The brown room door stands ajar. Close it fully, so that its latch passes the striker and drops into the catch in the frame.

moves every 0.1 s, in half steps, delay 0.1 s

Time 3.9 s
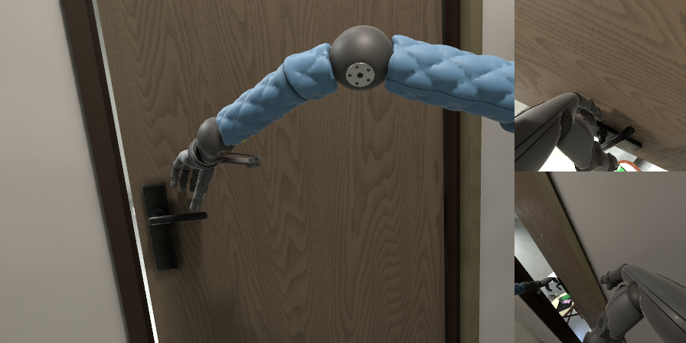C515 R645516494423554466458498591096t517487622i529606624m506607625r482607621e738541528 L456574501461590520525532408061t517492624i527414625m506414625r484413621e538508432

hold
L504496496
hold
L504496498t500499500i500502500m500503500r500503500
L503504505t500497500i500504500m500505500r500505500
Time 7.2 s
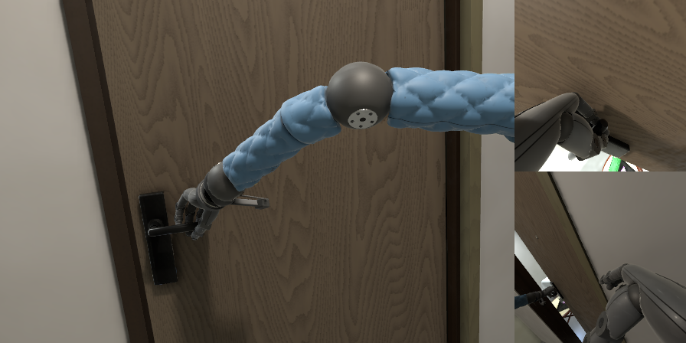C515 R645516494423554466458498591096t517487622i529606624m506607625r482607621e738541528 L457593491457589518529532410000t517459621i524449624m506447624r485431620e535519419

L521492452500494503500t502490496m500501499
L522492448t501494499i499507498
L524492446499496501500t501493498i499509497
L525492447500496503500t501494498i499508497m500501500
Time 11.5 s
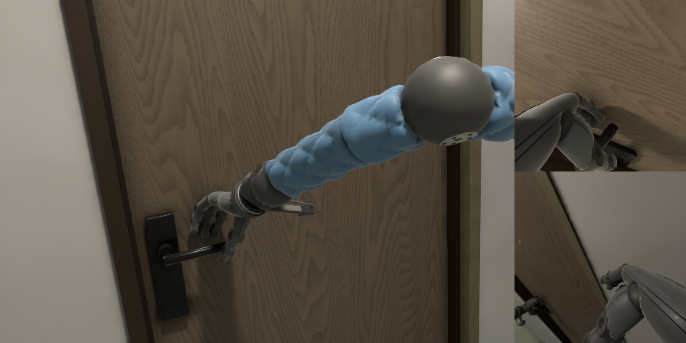C515 R645516494423554466458498591096t517487622i529606624m506607625r482607621e738541528 L473583458452587512536533413064t517495624i527414625m506414625r483407621e552514380

L521446452r500502500
L521456441r500504500
L520464435r500504500
L519470431
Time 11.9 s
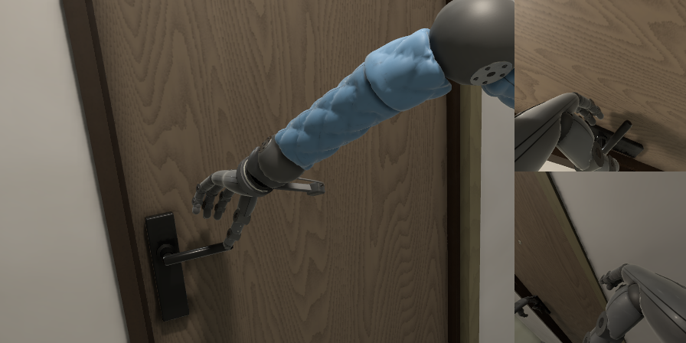C515 R645516494423554466458498591096t517487622i529606624m506607625r482607621e738541528 L476574449452587512536533413068t517496624i527412625m506411624r483408621e558502379

L517476432
L514484448
L509490468
L505494486e507498495
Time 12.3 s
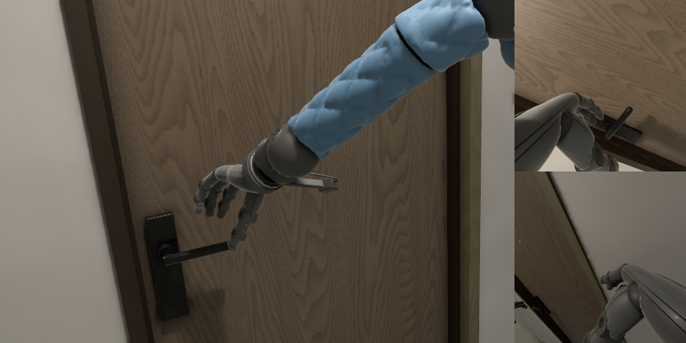C515 R645516494423554466458498591096t517487622i529606624m506607625r482607621e738541528 L480569436452587513536533413068t517496624i527412625m506411624r484411621e566493378

L502496494
hold
hold
hold
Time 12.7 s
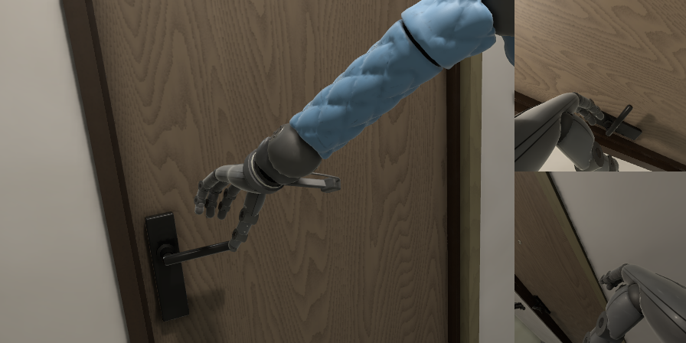C515 R645516494423554466458498591096t517487622i529606624m506607625r482607621e738541528 L480569434452587513536533413068t517496624i527412625m506411624r484411621e567493378

hold
hold
L501498499
hold
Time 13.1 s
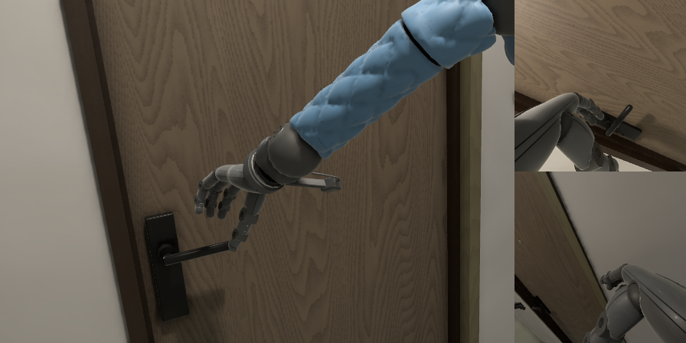C515 R645516494423554466458498591096t517487622i529606624m506607625r482607621e738541528 L480569434452587513536533413068t517496624i527412625m506411624r484411621e567493378

hold
hold
hold
hold
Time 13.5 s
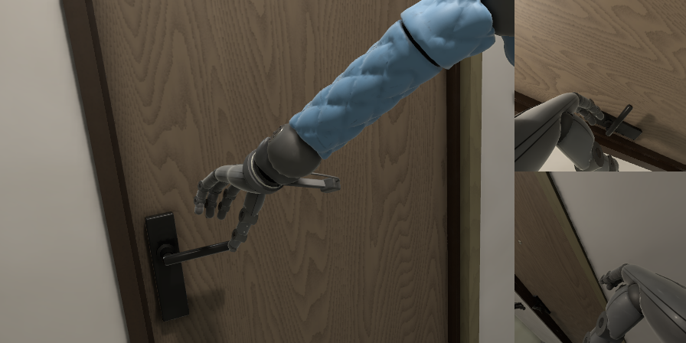C515 R645516494423554466458498591096t517487622i529606624m506607625r482607621e738541528 L480569434452587512536533413068t517496624i527412625m506411624r484411621e567493378

done
